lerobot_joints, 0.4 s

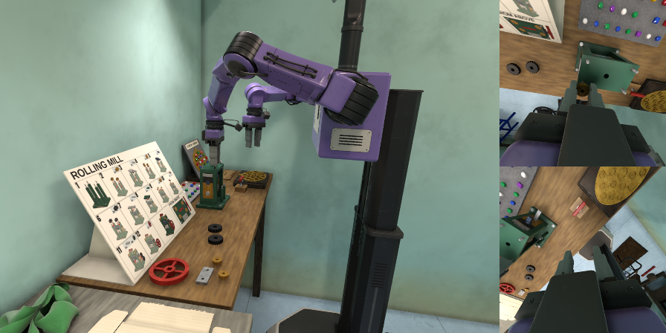R joints 98 68 82 134 58 106 -109, 370 -210 232, 0 0 -100, -63 -78 0, 40. L joints 113 3 55 84 -39 -74 86, 490 -32 190, 0 -1 -100, -1 -100 1, 24. Torso joints 823. Base. Camera 214 1000 452, 13 -96 -25, -99 -15 4
{"right_j1.pos": 97.9, "right_j2.pos": 67.9, "right_j3.pos": 82.4, "right_j4.pos": 133.9, "right_j5.pos": 58.4, "right_j6.pos": 105.9, "right_j7.pos": -108.7, "right_grip.pos": 42, "left_j1.pos": 113.4, "left_j2.pos": 3.0, "left_j3.pos": 55.4, "left_j4.pos": 83.8, "left_j5.pos": -38.9, "left_j6.pos": -73.6, "left_j7.pos": 85.9, "left_grip.pos": 25, "t1.pos": 823.0, "forward.pos": 0.0, "left.pos": 0.0, "turn_left.pos": 0.0}

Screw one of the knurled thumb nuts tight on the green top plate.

{"right_j1.pos": 97.8, "right_j2.pos": 67.9, "right_j3.pos": 82.3, "right_j4.pos": 133.9, "right_j5.pos": 58.4, "right_j6.pos": 105.9, "right_j7.pos": -108.7, "right_grip.pos": 42, "left_j1.pos": 113.0, "left_j2.pos": 2.8, "left_j3.pos": 55.0, "left_j4.pos": 84.0, "left_j5.pos": -40.0, "left_j6.pos": -72.4, "left_j7.pos": 85.5, "left_grip.pos": 12, "t1.pos": 823.1, "forward.pos": 0.0, "left.pos": 0.0, "turn_left.pos": 0.0}
